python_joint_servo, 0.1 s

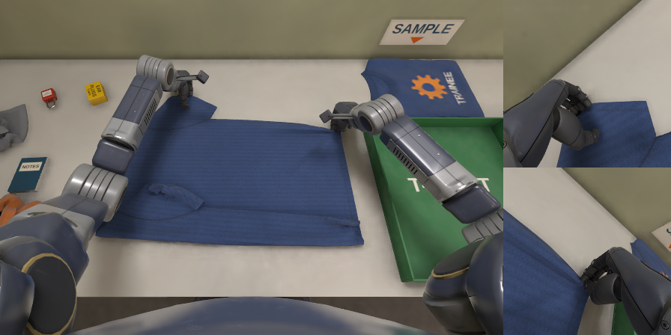R joints 60 50 -90 86 31 -55 33, 555 -259 17, 0 0 -100, 100 0 0, 0, tips 12 51 119, 20 57 125, 3 57 126, -12 51 122, -27 53 109. L joints 20 47 -41 53 20 -56 15, 679 210 21, 0 0 -100, -100 0 0, 42, tips 15 -19 124, 21 -75 125, 4 -75 125, -12 -76 121, -28 -77 110. Torso joints 596. Base. Head 0 62. Camera 98 0 637, 47 0 -88, 0 -100 0
right.servo_j([1.051, 0.880, -1.562, 1.501, 0.548, -0.966, 0.571])
right.gripper.move(0.000)
right.move_thumb(0.012, 0.051, 0.119)
right.move_index(0.020, 0.057, 0.125)
right.move_middle(0.003, 0.057, 0.126)
right.move_ring(-0.012, 0.051, 0.122)
right.move_little(-0.027, 0.053, 0.109)
left.servo_j([0.353, 0.823, -0.719, 0.933, 0.349, -0.980, 0.254])
left.gripper.move(0.042)
left.move_thumb(0.015, -0.019, 0.124)
left.move_index(0.021, -0.075, 0.125)
left.move_middle(0.004, -0.075, 0.125)
left.move_ring(-0.012, -0.076, 0.121)
left.move_little(-0.028, -0.077, 0.110)
torso.move(0.596)
base.move(0.000, 0.000, 0.000)
head.move(0.000, 1.083)

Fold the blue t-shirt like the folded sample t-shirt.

right.servo_j([1.051, 0.879, -1.563, 1.500, 0.548, -0.965, 0.571])
right.move_thumb(0.021, 0.076, 0.103)
right.move_index(0.020, 0.035, 0.115)
right.move_middle(0.005, 0.044, 0.119)
left.servo_j([0.350, 0.820, -0.719, 0.924, 0.347, -0.970, 0.253])
left.gripper.move(0.041)
left.move_thumb(0.015, -0.018, 0.124)
